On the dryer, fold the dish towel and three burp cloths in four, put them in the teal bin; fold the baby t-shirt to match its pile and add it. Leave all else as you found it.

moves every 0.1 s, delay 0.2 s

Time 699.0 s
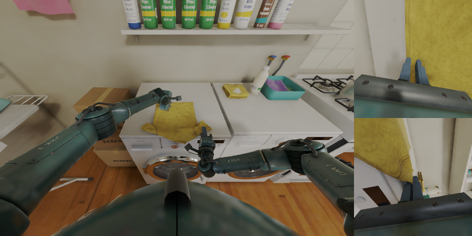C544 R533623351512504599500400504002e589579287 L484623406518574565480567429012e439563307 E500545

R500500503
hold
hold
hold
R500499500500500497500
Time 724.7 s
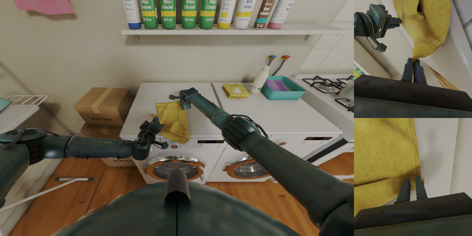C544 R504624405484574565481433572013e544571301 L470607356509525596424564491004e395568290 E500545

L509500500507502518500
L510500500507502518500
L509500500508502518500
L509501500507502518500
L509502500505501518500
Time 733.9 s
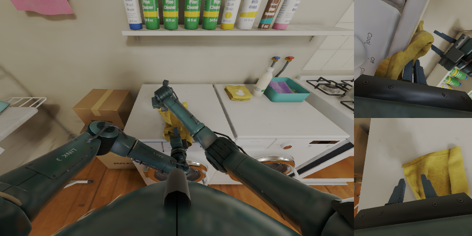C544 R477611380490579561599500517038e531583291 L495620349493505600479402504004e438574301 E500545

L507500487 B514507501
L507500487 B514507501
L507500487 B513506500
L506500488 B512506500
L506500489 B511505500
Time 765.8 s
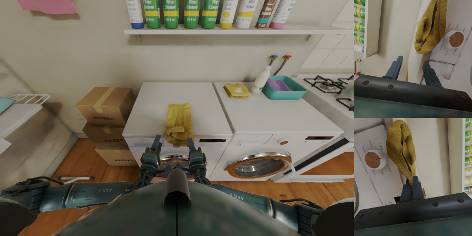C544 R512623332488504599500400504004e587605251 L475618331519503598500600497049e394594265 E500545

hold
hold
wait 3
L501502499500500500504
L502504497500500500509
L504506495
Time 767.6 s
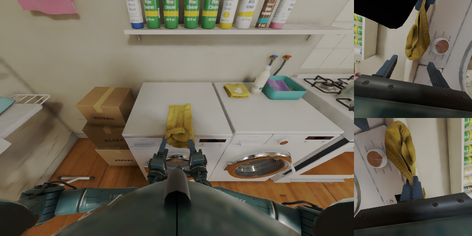C544 R512623330488503599500400503004e588605250 L483625328519503598500600497073e402599264 E500545

L503500516
L502500515
L502500515
L502499514
L501499513500500500490
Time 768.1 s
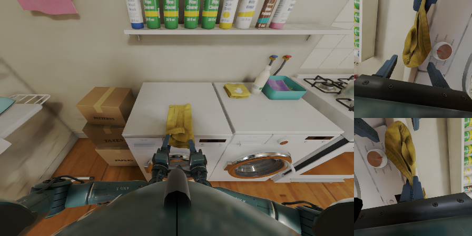C544 R512623330488503599500400503004e588605250 L485626335519503598500600497073e405599268 E500545

L500498509
L500496506500500500484
L500494503
L500494501
hold
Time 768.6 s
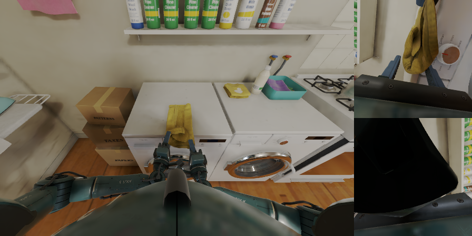C544 R512623330488503599500400503004e588605250 L486625341519503598500600497054e407598271 E500545

hold
hold
hold
L500499501500501500491
L500499501499501500483
L500499501
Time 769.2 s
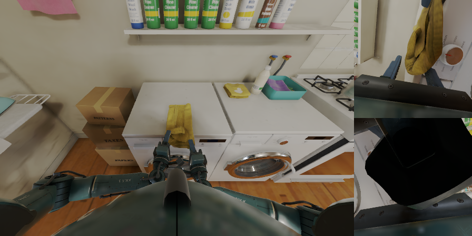C544 R512623330488503599500400503004e588605250 L486623341519503598500600497054e406598271 E500545

L500499500500500499490
hold
L500501500500500500490
L500502500500500500490
L500501500500500500492
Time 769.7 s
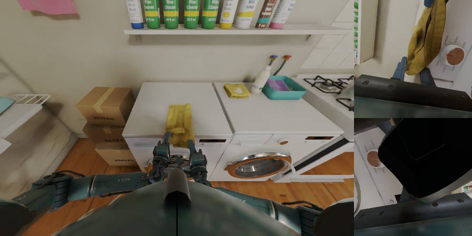C544 R512623330488503599500400503004e588605250 L486623341519503598501600496030e406598271 E500545

L500501500
L500501500500500500493
L500501500500500500493
hold
hold
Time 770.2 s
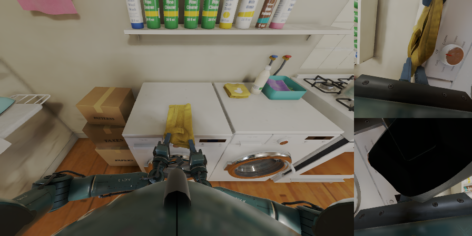C544 R512623330488503599500400503004e588605250 L486623341519504598500600496009e406598271 E500545

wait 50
R500497500498500500500 L500498500498500500500
R500494500496500500500 L500496500496500500500
R500493500494500500500 L500494500494500500500
R500492501493500500500 L500494500493500501500e496494505
R500490501493500500500 L500493500493500501500e496493506
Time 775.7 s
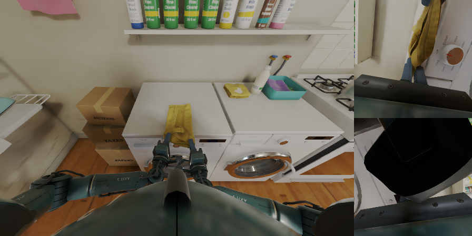C544 R512621330488507599500400507004e589605250 L486622341519507598500600492006e405597271 E500545

R500489501492500500500 L500492500492500500500
R500487501491500500500 L500491500490500500500
R500486501490500501500 L500490500490500500500
R499486501489500501500 L500490500489500501500
R499486501488500500500 L500489500489499501500
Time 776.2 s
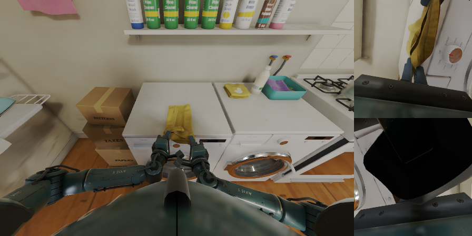C544 R512616330488522597500402522004e590603252 L486618341519523596500597477006e403594274 E500545

R499485501488500500500 L500489500488500500500
R500484502488500500500 L500488500488500500500
R500484502487500500500 L499488500487500500500
R500484502487499500500 L500488500487500500500
R499483502487500500500 L500487500487500500500
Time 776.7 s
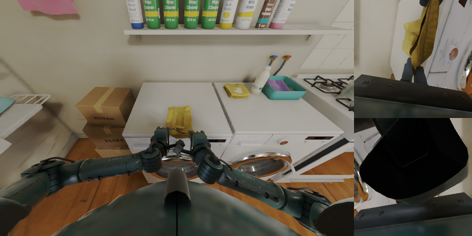C544 R512608331488542590501409542004e589602258 L486612341518542589499590457006e402590278 E500545

R500483502487500500500 L500488499487500501500
R500484502487500500500 L500488499488500501500
R500485502488500500500 L500488499488500500500
R499486502488500500500 L500488500488500500500
R500486503488500500500 L500489500488500500500e503487513
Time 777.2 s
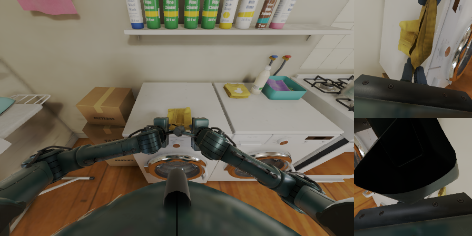C544 R512599332488562578501422562004e584599268 L485606341518561577499578438006e403585284 E500545

R500487503489500500500 L500490500489500500500
R500487502489500500500 L500490499489500500500
R500488502490500500500 L500490499490500500500
R500489503491500500500 L500491500491500501500
R500491502492500500500e494490514 L500492500492500501500
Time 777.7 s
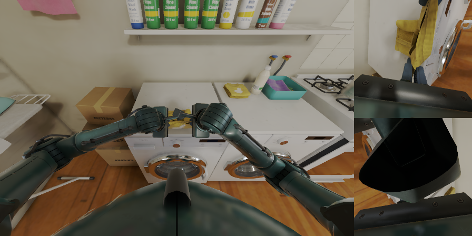C544 R512593333487575565501435576004e577595279 L486600341518575564499565424006e405579290 E500545

R500492502493500500500e497488514 L500493500493500500500
R500492502494500500500e499488512 L500494500494500500500
R500494501495500500500e500490510 L500495500495500500500
R500496500497500500500e501494506
L500499500499500500500
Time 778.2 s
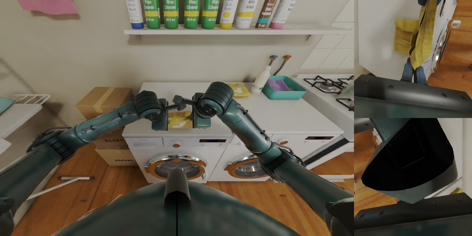C544 R512588335487584553501446584004e574589286 L486596341518583553499554416006e408576294 E500545

L500500500
hold
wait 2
R500501500
L499500501
hold
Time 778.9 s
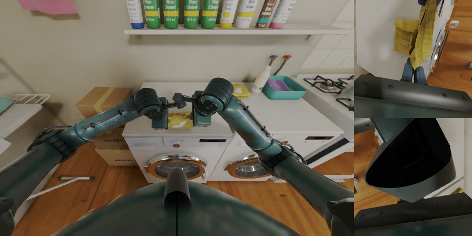C544 R512587335487585551501448586004e574588288 L486595341518584551499551414006e408575294 E500545

hold
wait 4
R500501499 L500502498
R500503497501500500500e507497499 L500503497501500500500
R500505495502500500500e511496498 L500504496502500500500
R500505494502500501500e511498498 L501505495503500500500
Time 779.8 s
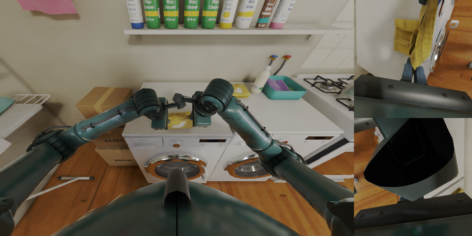C544 R512587334487585552501448585004e574588287 L485596340518584551499552414006e408575294 E500545

R500506493502500501500e508502496 L501506494503500500500
R500506493503500500500 L500507494503500500500
R500507493504500500500 L500507494504500499500
R500509492504500500500 L500508493504500499500
R501509491504500500500 L500508493504500500500
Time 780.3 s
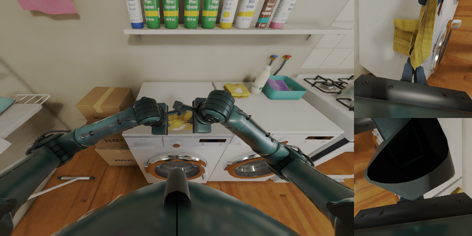C544 R512590331487582556501443582004e579587285 L486598338518581555499557417006e407577292 E500545

R500508491504500500500 L500507493504500500500
R500509491504500500500 L500508493504500500500
R500509491504500500500 L500508494505500500500
R500509492505500500500 L500508494505500500500
R500509492505500500500 L500508494505500500500
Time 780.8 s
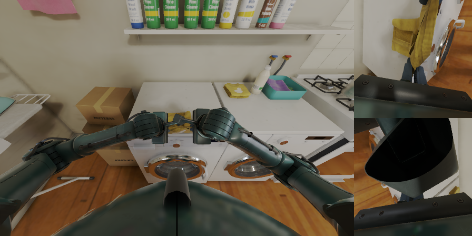C544 R512595327487577562501437578004e583591280 L486603334518577562499563422006e404580289 E500545

R500508493504500500500 L500507494504500500500
R500507493504500500500 L501506494504500500500
R500506493503500500500 L501506495504500500500
R500506494503500500500 L500505496503500500500
R500505495503500500500 L500504497502500500500
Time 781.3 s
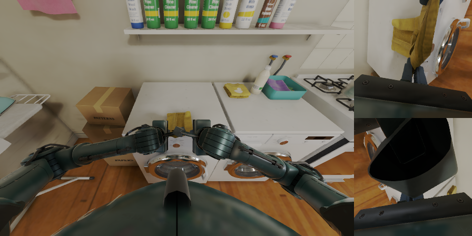C544 R512599323487571569501431572004e586593275 L486607331518571568499569428006e403584285 E500545

R500504497 L500504497502500500500
R500502498501500500500
hold
R500500500
hold
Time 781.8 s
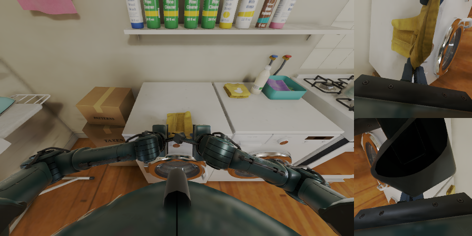C544 R512601321487569571501428570004e587595273 L486608330518569570499572430006e402585284 E500545

hold
R500500502499500500500 L500500501499500500500
R500500503498500500500 L500500502498500500500
R500500504497500500500 L500499503497500500500
R500500505496500500500 L500499504496501500500
R500499506495500500500 L500499504495501500500
R500499506495500500500 L499499504495500500500
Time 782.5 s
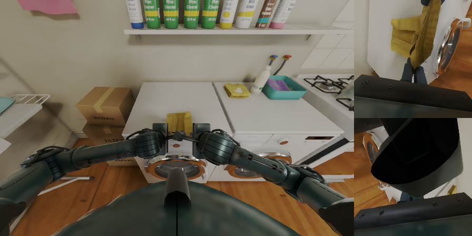C544 R512601322487572569501431572004e587594273 L486608331518571568499569428006e403585284 E500545

R500500506494500500500 L500499504494500500500
R500500507494500500500 L500500504494500500500
R500500508493500500500 L500499505493500500500
R500499509493500500500 L499499506493500500500
R500498510492500500500 L499499507493500501500
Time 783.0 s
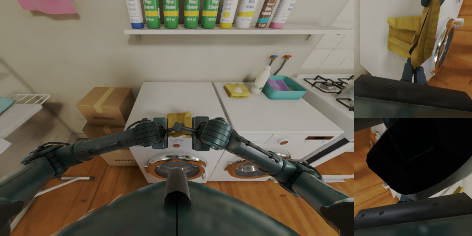C544 R512601325487578561501439579004e585593277 L486608333519578560499561421006e403583286 E500545

R500497510492500500500 L500498507492500501500
R500497511492500500500 L501498507491500500500
R500497511492500500500 L500498508491500500500
R500497511491500500500 L500498508492500500500
R500496511491500500500 L500498508492500500500
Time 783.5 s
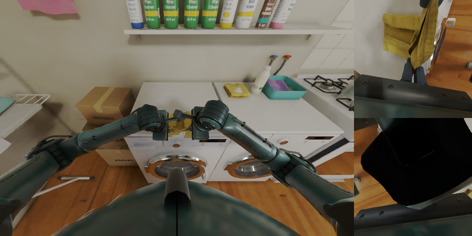C544 R512600330487585550501449586004e581590282 L486607336518585549499550414006e406580290 E500545

R500496512491500500500e495487513 L500498508491500500500
R500496512491500500500e500481515 L500497509491500500500
R500498513491500500500e502479516 L500499511491500500500
R500500515491500501500e501481514 L500502512491500500500
R500501516491500501500e497485512 L500503512491500500500
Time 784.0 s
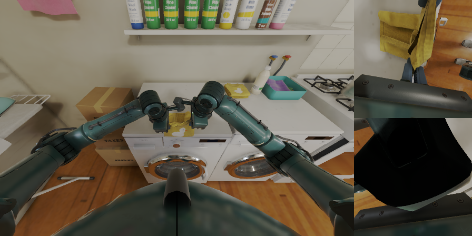C544 R512599336487593536501464593004e578585288 L486606341518592535499536407006e409577294 E500545

R500502516491500500500e496484512 L500502512491500500500
R500502516491500500500e496483512 L500502512492500500500
R500501516492500500500e493485511 L500502512492500501500
R500501516492500501500 L500503512492500501500
R500502515492500500500 L500503512492500500500
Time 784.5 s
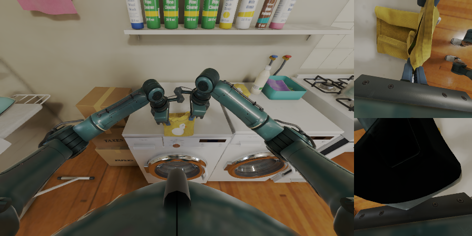C544 R513599346487597518502482598004e577575295 L486607348518597518499519402006e415574297 E500545

R500504514493500500500 L500505512493500500500
R500506514495500500500 L500506511495500500490
R500507513495500500500 L501507510495500500500
R500506513495500500500 L501507511495500500500
R499505513496500500500 L500506511495500500500
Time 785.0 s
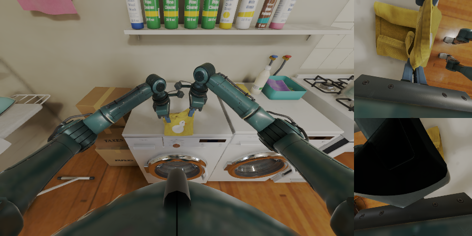C544 R513601352486599507502493600004e572571299 L486609353517598507498507400005e421572301 E500545

R500506512496500500500 L500506510496500500500
R500505510496500500500 L500506509496500500500
R500505510496500500500 L500506508497500500500
R500506509 L500506507498500500500
R500507508 L500507506
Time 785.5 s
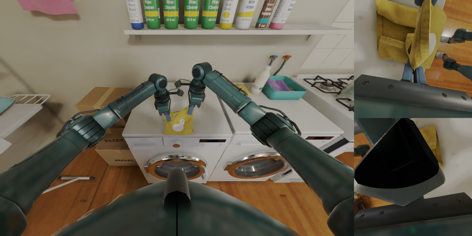C544 R513605359486599498501503600004e566568302 L486613359518598498498498400005e428569303 E500545

R500507506499500500500 L500507506499500500500
R500506505 L500506506
R500505505 L500505505499500500500
R500504505 L500505503
R500502503 L500503502
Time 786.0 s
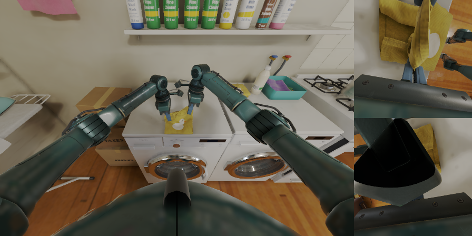C544 R513608363486599495501505600004e562566304 L486616362518598496498496400005e432568304 E500545

hold
hold
L500500500499500500500
hold
hold
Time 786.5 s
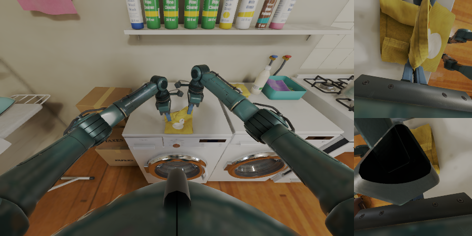C544 R513609364486599496501505600004e561565304 L486618363518598495498496400005e433568304 E500545

hold
hold
hold
L501499499
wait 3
L500500501500500500510
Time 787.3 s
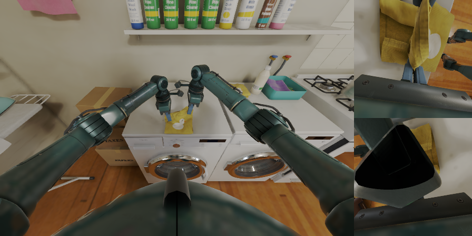C544 R513609364486599495501505600004e561565304 L486617363518598495498495400005e433568304 E500545

L500500501500500500508
L500500502
L500500502500500500507
hold
L500500501
hold
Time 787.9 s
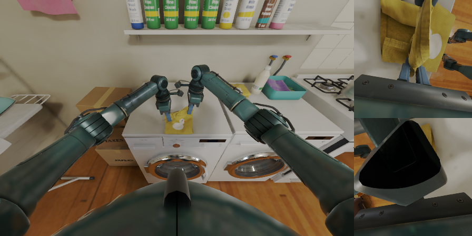C544 R513609364486599495501505600004e561565304 L486617363518598495498495400018e434568305 E500545

L500500501
hold
hold
L500498501
L499496501
L499493502
